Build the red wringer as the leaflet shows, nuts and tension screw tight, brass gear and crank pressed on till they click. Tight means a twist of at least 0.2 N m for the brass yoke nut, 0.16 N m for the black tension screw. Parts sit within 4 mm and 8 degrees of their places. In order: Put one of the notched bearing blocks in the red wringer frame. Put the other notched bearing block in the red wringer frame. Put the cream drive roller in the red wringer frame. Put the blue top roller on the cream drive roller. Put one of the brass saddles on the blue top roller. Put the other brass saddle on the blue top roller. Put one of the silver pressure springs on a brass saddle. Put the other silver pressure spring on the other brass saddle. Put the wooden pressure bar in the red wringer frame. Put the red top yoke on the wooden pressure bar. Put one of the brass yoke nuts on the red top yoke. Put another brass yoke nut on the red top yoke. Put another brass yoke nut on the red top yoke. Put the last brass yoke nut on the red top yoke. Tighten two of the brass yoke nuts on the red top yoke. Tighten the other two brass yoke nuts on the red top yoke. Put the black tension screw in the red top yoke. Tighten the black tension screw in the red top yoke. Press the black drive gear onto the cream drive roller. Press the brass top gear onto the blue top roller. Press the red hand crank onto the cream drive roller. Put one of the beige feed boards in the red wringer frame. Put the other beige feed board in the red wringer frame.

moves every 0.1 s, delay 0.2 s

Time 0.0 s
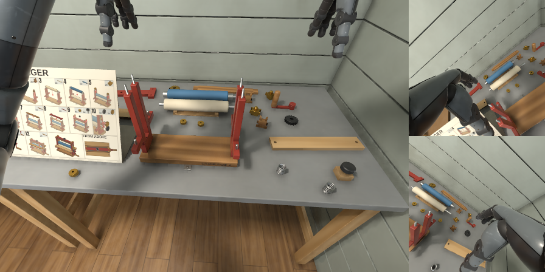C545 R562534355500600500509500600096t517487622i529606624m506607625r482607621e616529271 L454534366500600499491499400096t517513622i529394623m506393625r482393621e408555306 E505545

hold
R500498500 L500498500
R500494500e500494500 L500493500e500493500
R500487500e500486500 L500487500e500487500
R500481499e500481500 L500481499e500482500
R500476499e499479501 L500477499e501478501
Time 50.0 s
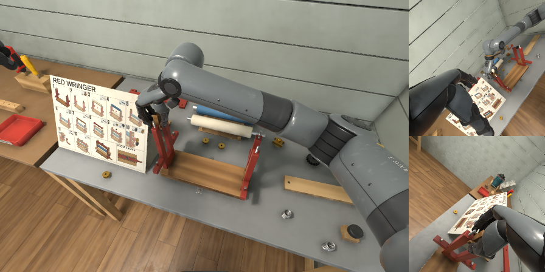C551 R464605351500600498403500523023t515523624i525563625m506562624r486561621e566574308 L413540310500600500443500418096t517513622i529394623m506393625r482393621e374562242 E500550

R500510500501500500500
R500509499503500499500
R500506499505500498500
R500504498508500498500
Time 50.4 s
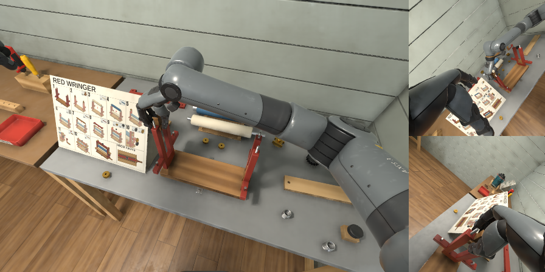C551 R464608351501600500403500523023t515523624i525563625m506562624r486561621e566575308 L413540310500600500443500418096t517513622i529394623m506393625r482393621e374562242 E500550

R500504498511500497500t499516497
R499504497513500495500
R499506497515500494500i500493498
R499507497517499494500t500516496i500493498
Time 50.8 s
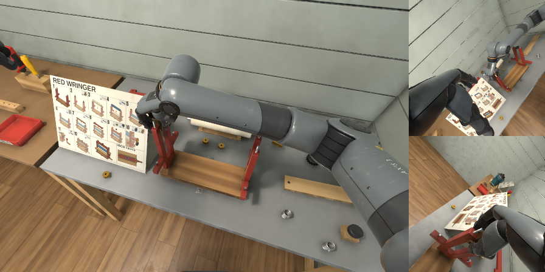C550 R464610351505599516403502523023t515523624i525563625m506562624r486560621e567576307 L413540310500600500443500418096t517513622i529394623m506393625r482393621e374562242 E500550

R499506496517499495500t501515497i500493498m500495498r500499499
R499507496517500495500t501514497i500493498r500500501
R499507496517500494500i500493498r500501500e499502500
R499506496517499494500i500493498
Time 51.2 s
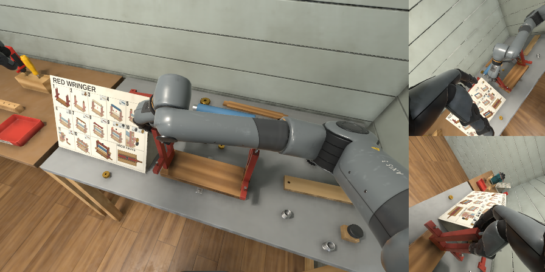C551 R464612350512592537403503524023t513523624i525563625m506563624r486558620e568577307 L413540310500600500443500418096t517513622i529394623m506393625r482393621e374562242 E500550

R499506496517499494500i500493498r500499500
R499507496517500495500
R499508496516500495500t503514497r500500501
R499515496513500496500r500498499
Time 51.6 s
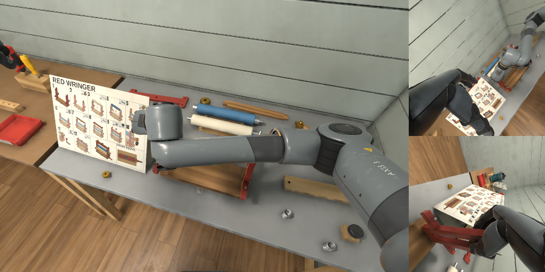C551 R463613350519578560403505525023t513523624i525563625m506562624r486559621e567578306 L413540310500600500443500418096t517513622i529394623m506393625r482393621e374561242 E500550

R499524497508500497500
R499533498504500498500
R500540499e497513493
R500542499
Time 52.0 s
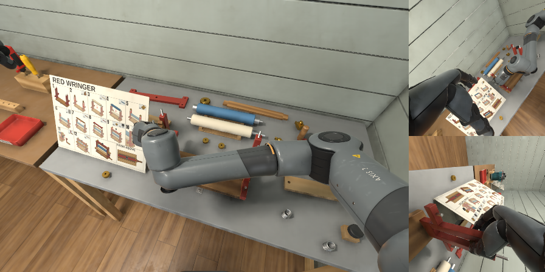C551 R463621349523566572404505526022t514524624i525563625m506561623r486559621e565582305 L413540310500600500443500418096t517513622i529394623m506393625r482393621e374561242 E500550

R500541499
R500538498t503513498m500498500r500499500
R500533498
R500525499
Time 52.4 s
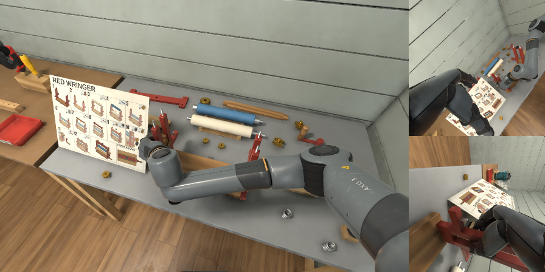C551 R463640349523565573404506526022t514524624i525563625m506561623r486558621e563590300 L413540310500600500443500418096t517513622i529394623m506393625r482393621e374561242 E500550

R500519499
R500514499t503511498i500494499
R500511499t502508499i500496499m500499500
R500506499t501503500i500499500r500499500
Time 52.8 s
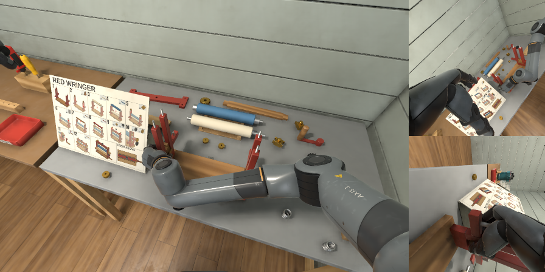C551 R463648349523565573404506526022t514524624i525563625m506561624r486559621e562593298 L413540310500600500443500418096t517513622i529394623m506393625r482393621e374561242 E500550

Rt500499500i500500499m500501500r500501500
R500503499t500499500i500501500m500502500r500502500
Rt500498500i500502500m500503500r500503500
Rt500498500i500503500m500503500r500503500
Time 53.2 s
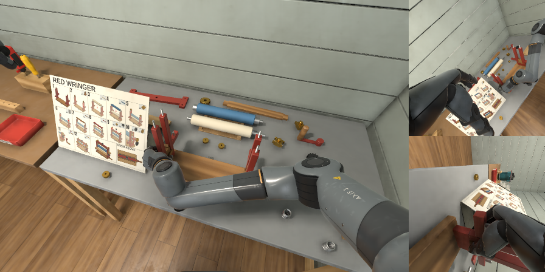C551 R463650349523565573404505526025t514522624i525564625m506562624r486560621e561594297 L413540310500600500443500418096t517513622i529394623m506393625r482393621e374561242 E500550

Rt501496499i501506500m500507500r499507500
Rt502496499i501508500m500510500r499510500
Rt502499499r499511500
Rt502501500
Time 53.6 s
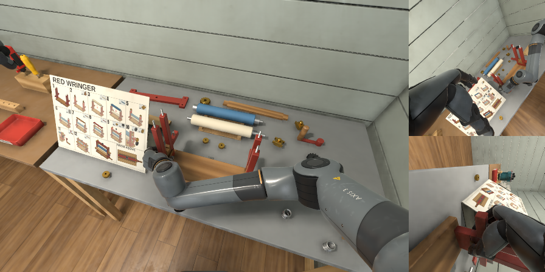C551 R463650349523565572404506526032t514519624i525568625m506567624r486564621e561594297 L413540310500600500443500418096t517513622i529394623m506393625r482393621e374561242 E500550

R500499500500499500500
hold
hold
hold
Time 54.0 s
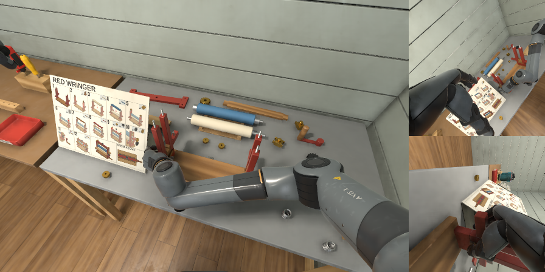C551 R463650349523565572403506525038t516519624i526574625m506574624r485574621e561594297 L413540310500600500443500418096t517513622i529394623m506393625r482393621e374561242 E500550

R499495495e499496503
R497490490t500501500
R496486486
R495484483
R493482479
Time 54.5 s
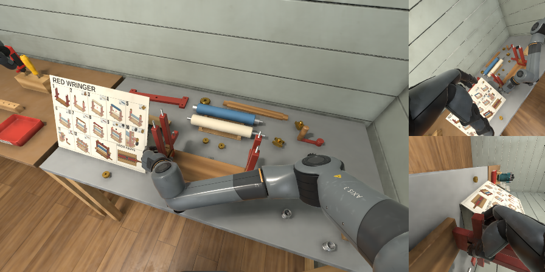C551 R462648346522565572403506525038t516519624i526574625m506574624r485574621e561593298 L413540310500600500443500418096t517513622i529394623m506393625r482393621e374561242 E500550

R492479475t500497500i500502500m500502501r500502500
R492474475t500492500i501508500m500508501r499508500
R493468478499499499500t500486500i501513500m500513500r499513500
R495460487498497499500r499512500e498486510
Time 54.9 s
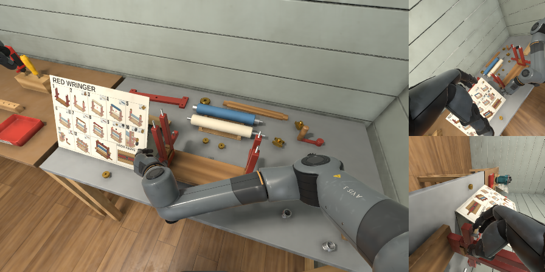C551 R459639336522565572403506525039t516519624i526575625m506575625r485575621e560593298 L413540310500600500443500418096t517513622i529394623m506393625r482393621e374562242 E500550

R498452495497496499500e501480514
R500448499497495498500e502478514
R501447501496495498500i500501500e501477513
R502446504496494498500
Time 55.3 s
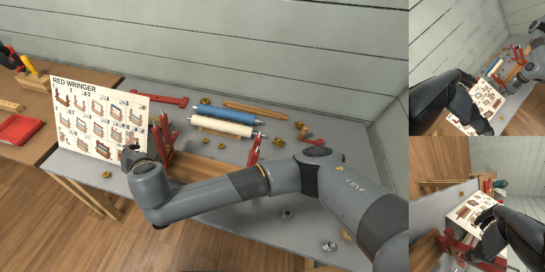C551 R458620331520567571402508519064t516506624i527586625m506587624r484587621e561586303 L413540310500600500443500418096t517513622i529394623m506393625r482393621e374561242 E500550

R503447507495493498500
R507451515493491497500
R512456525492488496500
R516466533491486496500
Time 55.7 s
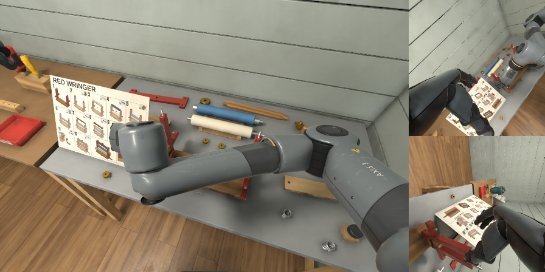C551 R458600332515571569401511510065t516506624i527587625m506587624r484588621e562578307 L413540310500600500443500418096t517513622i529394623m506393625r482393621e374562242 E500550

R519478538491485496500
R521488541491485496500
R522494541490485496500
R524498537490485496500
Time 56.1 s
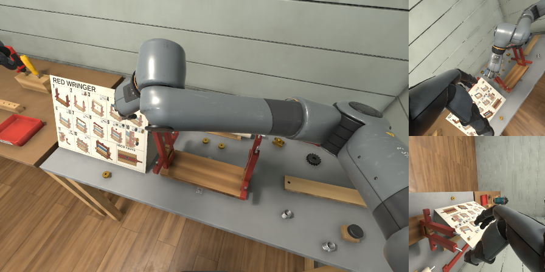C551 R465584348505579561403519484065t516506624i527587625m506587624r484588621e570565310 L413540310500600500443500418096t517513622i529394623m506393625r482393621e374562242 E500550

R526499531491485496500
R528500523491485496500
R531500516490485495500
R534499508490485495500
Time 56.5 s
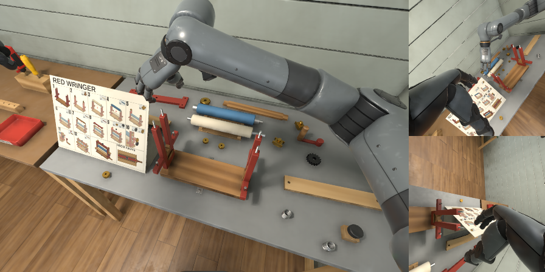C551 R474583361498586551410520463065t516506624i527587625m506587624r484588621e572560311 L413540310500600500443500418096t517513622i529394623m506393625r482393621e374562242 E500550

R536499501491485496500
R539500493491485495500
R542500487490485495500
R542500484490486495500
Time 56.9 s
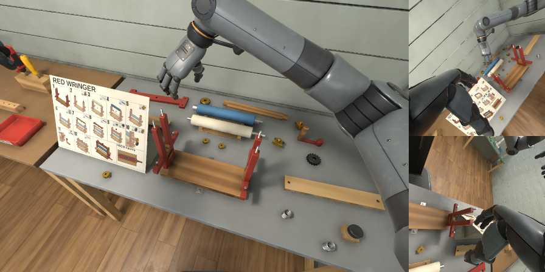C551 R491583365493593535424518437065t516506624i527587625m506587624r484588621e575557310 L413540310500600500443500418096t517513622i529394623m506393625r482393621e374562242 E500550

R541500482491486495500
R536500483492488495500
R530501486493490496500e513493496
R522501490495492497500e512485497
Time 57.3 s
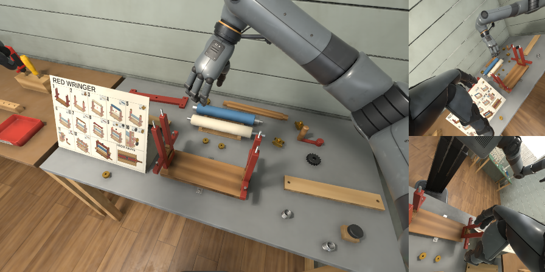C551 R507583358493597523439514422065t516506624i527587625m506587624r484588621e581557309 L413540310500600500443500418096t517513622i529394623m506393625r482393621e374562242 E500550

R515500493496495497500e508486498
R508500496e504492499
Re501496500
hold
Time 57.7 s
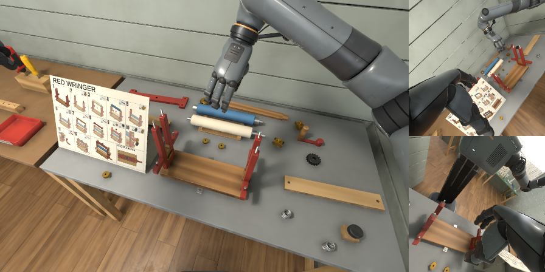C551 R517583353495599514450509414065t516506624i527587625m506587624r484588621e586552307 L413540310500600500443500418096t517513622i529394623m506393625r482393621e373562242 E500550

hold
hold
B508500500
B521500500
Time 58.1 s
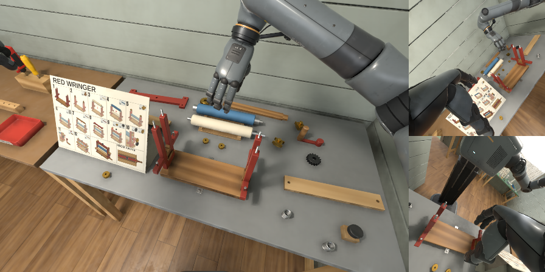C551 R518583353495599513450509414065t516506624i527587625m506587624r484588621e586552307 L413540310500600500443500418096t517513622i529394623m506393625r482393621e374562242 E500550

R500502503 B534500500
B545500500
B554500499
B558500499
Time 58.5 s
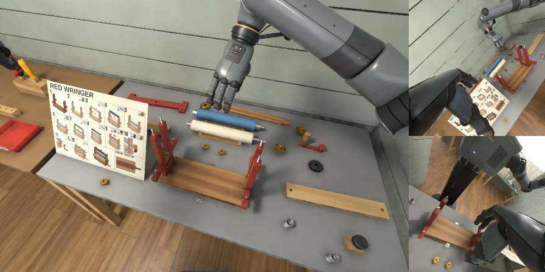C550 R518583353495599514450510414065t516506624i527587625m506587624r484588621e587552308 L413540310500600500443500418096t517513622i529394623m506393625r482393621e374562243 E500551

B557500499
B552500500
B543500500
B532500500
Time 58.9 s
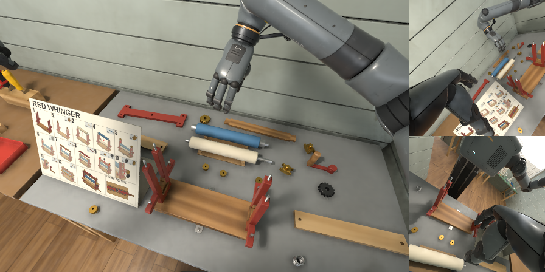C551 R518584353495599513450509414065t516506624i527587625m506587624r484588621e586552306 L413541310500600499443500418096t517513622i529394623m506393625r482393621e374562241 E500550

B518500500
hold
hold
hold
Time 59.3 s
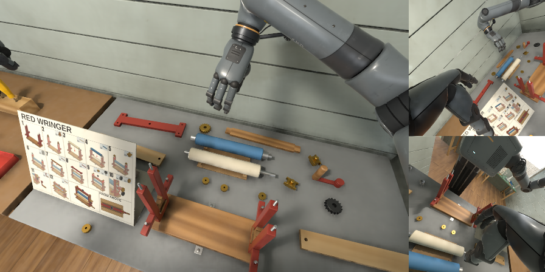C551 R518584353495599513450509414065t516506624i527587625m506587624r484588621e586552305 L413541310500600499443499418096t517513622i529394623m506393625r482393621e374562240 E500550

hold
hold
R500508503499499500500
R500514500
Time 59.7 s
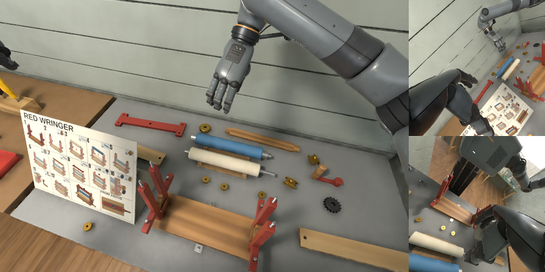C551 R518583353495599513450509414065t516506624i527587625m506587624r484588621e587552307 L413540310500600500443500418096t517513622i529394623m506393625r482393621e374562242 E500550

R500521498499498499500
R500527499498497499500
R500536501498496499500
R500543502498495499500
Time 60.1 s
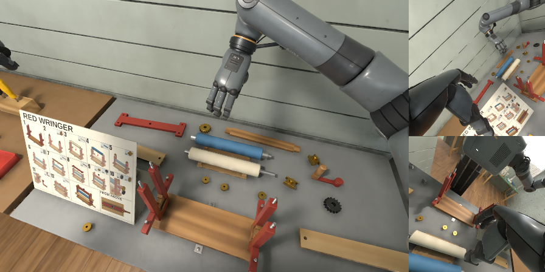C550 R518591353496599512452508412065t516506624i527587625m506587624r484588621e586555307 L413540310500600500443500418096t517513622i529394623m506393625r482393621e374562242 E500550

R500546502497495499500
R499546500497495499500e489515501
R499547500498495498500e488513501
R500546501498495498500
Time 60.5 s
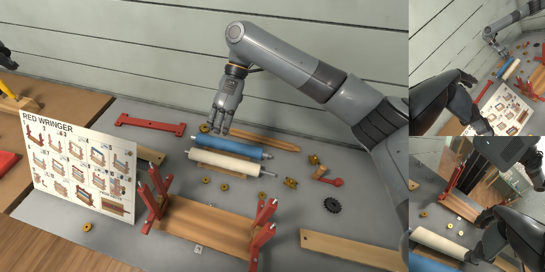C551 R518612353497600506460504409065t516506624i527587625m506587624r484588621e581564307 L413540310500600500443500418096t517513622i529394623m506393625r482393621e374562242 E500550

R500545501497495499500
R500542501498496499500
R500536500499497499500
R500529499499497499500
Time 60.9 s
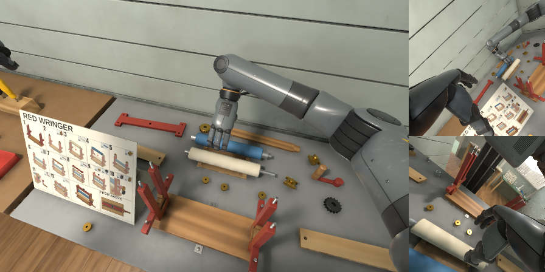C551 R518632354499600502466501406065t516506624i527587625m506587624r484588621e573571308 L413540310500600500443500418096t517513622i529394623m506393625r482393621e374562242 E500550

R500521500499497499500
R500514500
R500507500
R500502500500500500500
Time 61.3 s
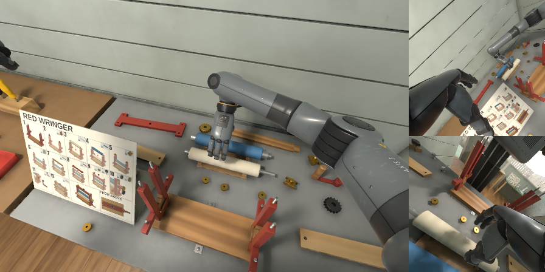C551 R518642354500600500470500405065t516506624i527587625m506587624r484588621e568575308 L413540310500600500443500418096t517513622i529394623m506393625r482393621e374562242 E500550

hold
hold
R502507499
R504515498500499500500
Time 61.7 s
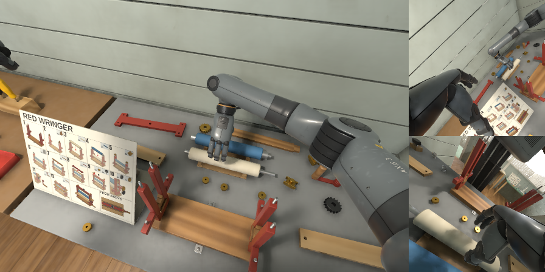C551 R517643354500600500470500405065t516506624i527587625m506587624r484588621e567575307 L413540310500600500443500418096t517513622i529394623m506393625r482393621e374562242 E500550

R506521496
R507524496
R505522497
R503519498
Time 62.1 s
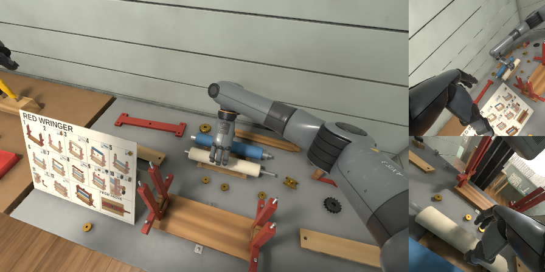C551 R519650353500600500471500404065t516506624i527587625m506587624r484588621e567577307 L413540310500600500443500418096t517513622i529394623m506393625r482393621e374562242 E500550

R501517499
R500517500
R500515500
R501513500
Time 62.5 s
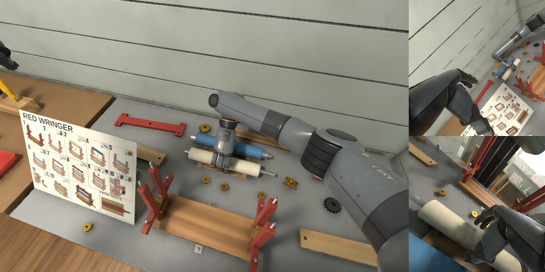C551 R520660352500600499471499404065t516506624i527587625m506587624r484588621e563581305 L413540310500600500443500418096t517513622i529394623m506393625r482393621e374562242 E500550

R500508499
hold
hold
Rt500502500i500498500m500497500r500497500
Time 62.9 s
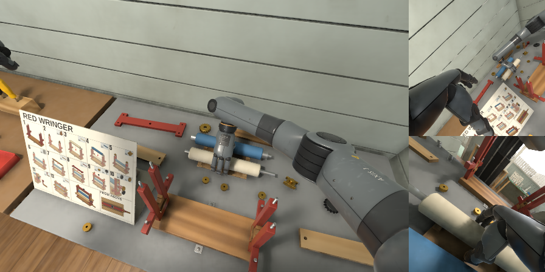C551 R520663352500600500471500404065t516506624i527587625m506587624r484588621e560583305 L413540310500600500443500418096t517513622i529394623m506393625r482393621e374562242 E500550

R500500500500499500500t500508500i499493500m500492500r501492500
Rt500511500i499489500m500488500r501488500
Rt500511500i499489500m500488500r501488500
Rt500510500i499489500m500490500r501489500
Rt501497500i499494500m500499500r500498500
